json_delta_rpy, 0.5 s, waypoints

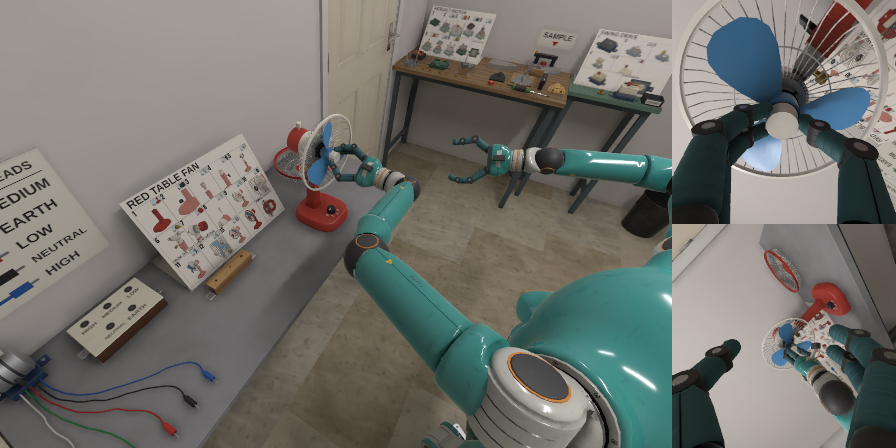R 606 -228 260, 77 58 -28, -56 38 -74, 90, tips 0 -54 145, 12 53 146, -12 53 147. L 768 100 270, 91 42 0, -35 77 -54, 24, tips 0 21 145, 12 -19 146, -12 -20 146. Base. Camera 84 492 796, 60 -35 -71, -48 -88 2

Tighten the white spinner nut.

{"right": {"position": {"x": -0.2, "y": 0.1, "z": 0.6}, "rotation": {"roll": 0.0, "pitch": -0.1, "yaw": 0.0}, "thumb": {"thumb_x": 0.0, "thumb_y": -0.2, "thumb_z": 0.0}, "index": {"index_x": 0.0, "index_y": 0.4, "index_z": 0.0}, "middle": {"middle_x": 0.0, "middle_y": 0.0, "middle_z": -0.1}}, "left": {"position": {"x": -0.8, "y": -0.4, "z": 2.1}, "rotation": {"roll": 64.2, "pitch": 22.4, "yaw": 14.4}, "grip": 0.07, "thumb": {"thumb_x": 0.0, "thumb_y": -20.4, "thumb_z": -8.5}, "index": {"index_x": 0.0, "index_y": 15.5, "index_z": -5.2}, "middle": {"middle_x": 0.0, "middle_y": 16.0, "middle_z": -5.0}}, "base": {"forward": 0.1, "left": 0.1, "turn_left": 0.0}}
